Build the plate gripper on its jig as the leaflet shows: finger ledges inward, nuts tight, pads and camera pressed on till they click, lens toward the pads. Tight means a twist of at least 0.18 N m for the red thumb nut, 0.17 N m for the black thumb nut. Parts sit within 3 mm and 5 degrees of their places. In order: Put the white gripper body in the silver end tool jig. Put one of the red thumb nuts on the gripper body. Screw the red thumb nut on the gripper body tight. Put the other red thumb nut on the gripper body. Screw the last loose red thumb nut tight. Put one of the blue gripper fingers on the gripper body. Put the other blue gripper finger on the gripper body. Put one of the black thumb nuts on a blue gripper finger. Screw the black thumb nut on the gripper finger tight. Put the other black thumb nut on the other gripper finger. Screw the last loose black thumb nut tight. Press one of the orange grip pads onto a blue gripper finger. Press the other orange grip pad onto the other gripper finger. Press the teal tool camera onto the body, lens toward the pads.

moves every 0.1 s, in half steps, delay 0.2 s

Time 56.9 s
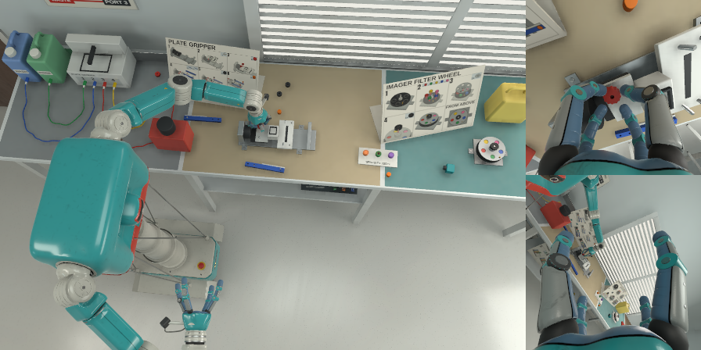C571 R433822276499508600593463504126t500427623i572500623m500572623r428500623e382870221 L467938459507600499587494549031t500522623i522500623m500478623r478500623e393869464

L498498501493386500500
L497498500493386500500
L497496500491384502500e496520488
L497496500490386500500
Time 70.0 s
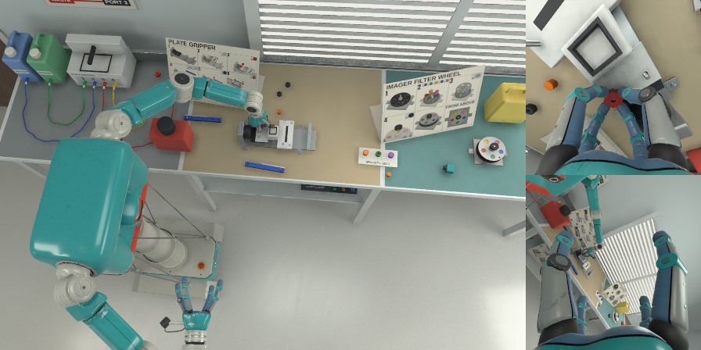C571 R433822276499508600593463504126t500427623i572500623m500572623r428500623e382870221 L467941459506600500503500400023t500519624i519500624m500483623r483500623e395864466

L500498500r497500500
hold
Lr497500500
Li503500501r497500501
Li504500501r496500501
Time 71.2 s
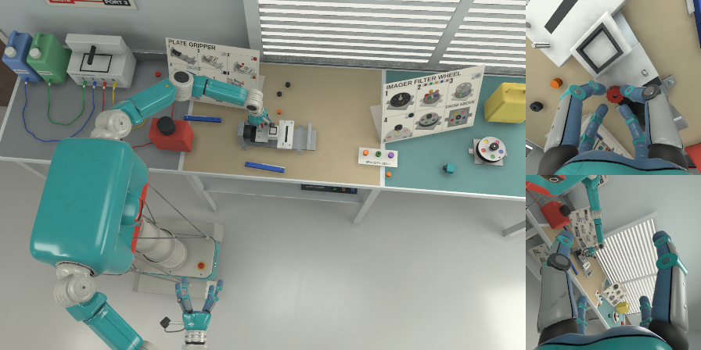C571 R433822276499508600593464504126t500427623i572500623m500572623r428500623e382870221 L468935460506600500503500400029t500522623i524500623m500480622r477500623e395861467

L543404530499490488500m500498501
L546394528498484481500
L548394521496478475500
L551392514492470463500
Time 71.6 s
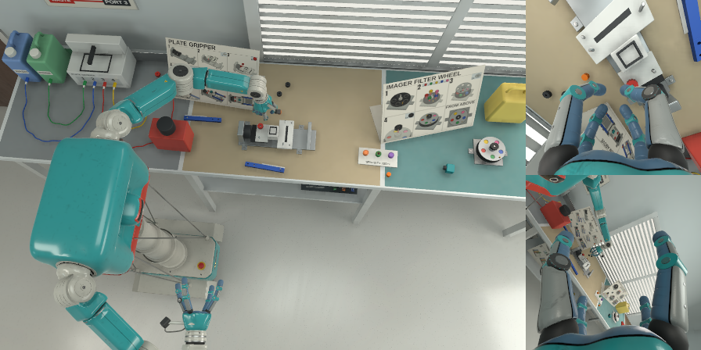C571 R433822276499508600593464504126t500427623i572500623m500572623r428500623e382870221 L477915466515599500510498400030t500522623i523500623m500478623r478500623e398852469

L548394507488462454500
L540396497483458448500e458486534
L532402489478458444500
L518414484473460445500
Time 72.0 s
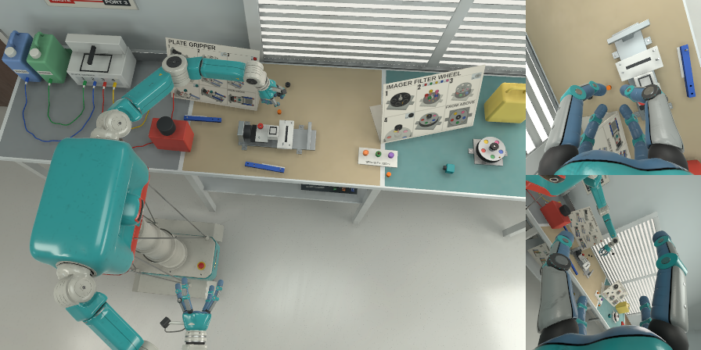C571 R433822276499508600593464504126t500427623i572500623m500572623r428500623e382870221 L489893467545589500533483407030t500522623i522500623m500478623r478500623e393846474

L507422480470466447500
L499434478472472453500
L493448480477478462500
L492464486482486473500
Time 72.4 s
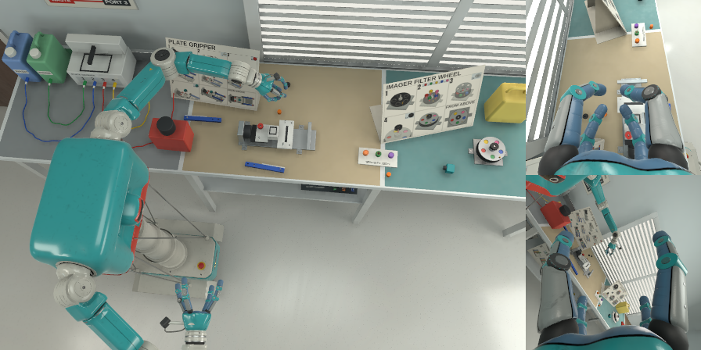C571 R433822276499508600593464504126t500427623i572500623m500572623r428500623e382870221 L492875463576565501543451424030t500522623i522500623m500478623r478500623e382846481

hold
L499494498
hold
hold
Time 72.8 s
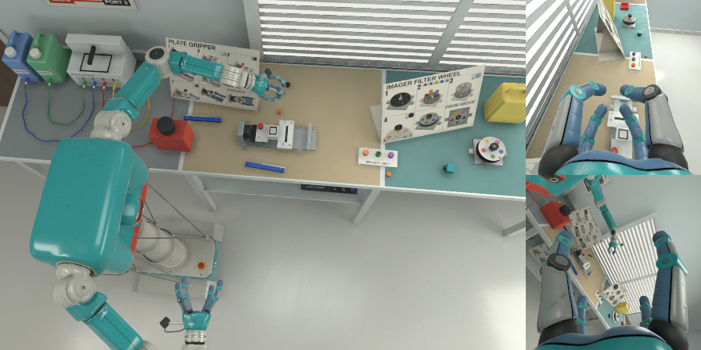C571 R433822276499508600593463504126t500427623i572500623m500572623r428500623e382870221 L492871461583556501541440431030t500522623i522500623m500478623r478500623e379847482

B497500500
B487500500
B473500500
B460500501
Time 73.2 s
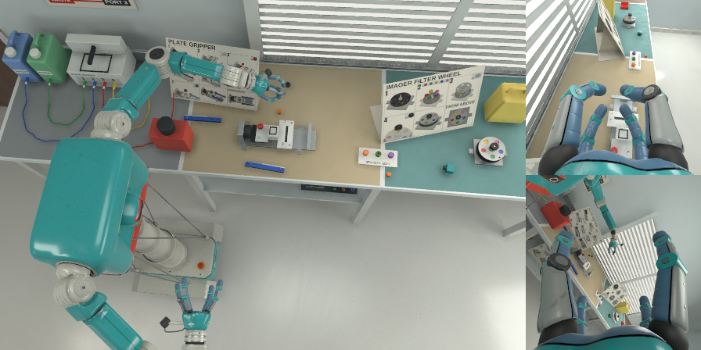C571 R431823276499508600593464503126t500427623i572500623m500572623r428500623e379870221 L491871461583556500541441431030t500522623i522500623m500478623r478500623e377847482

B450499503
B444499503
B441499502
B442499501
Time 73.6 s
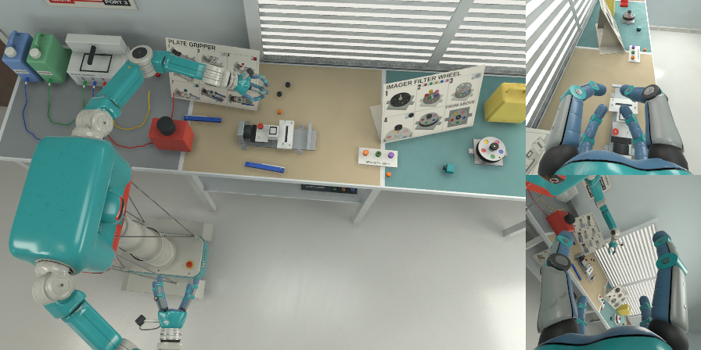C571 R409822278499508600593463503126t500427623i572500623m500572623r428500623e359870222 L469871463583556501541441431030t500522623i522500623m500478623r478500623e356847484

L496496501 B448499501
B457499500
B469499500
B483499499
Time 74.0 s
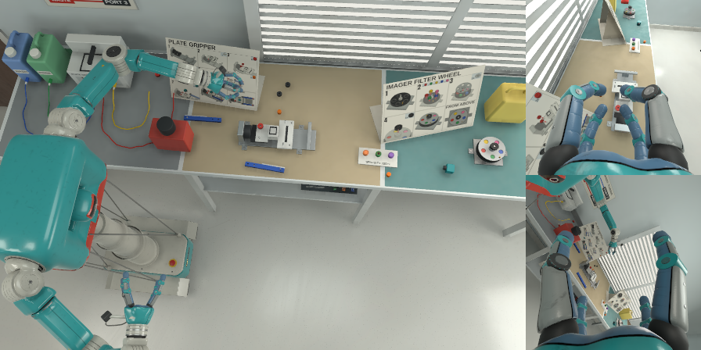C571 R386822280499508600593463504126t500427623i572500623m500572623r428500623e337870225 L446870465583556501540440431030t500522623i522500623m500478623r478500623e334847486

hold
hold
hold
hold
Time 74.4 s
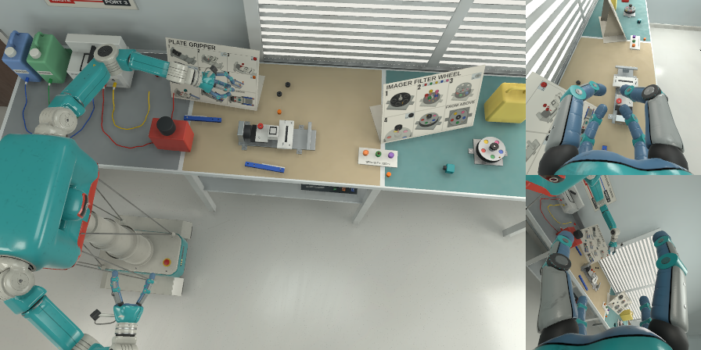C571 R384822281499508600593464504126t500427623i572500623m500572623r428500623e332870225 L443871466583556501541441431030t500522623i522500623m500478623r478500623e329847487

hold
hold
L498500501497498502500t500501500i501500500m500499500r499500500 B500500500
L485512514484488509500t500504500i503500500m500496500r496500500
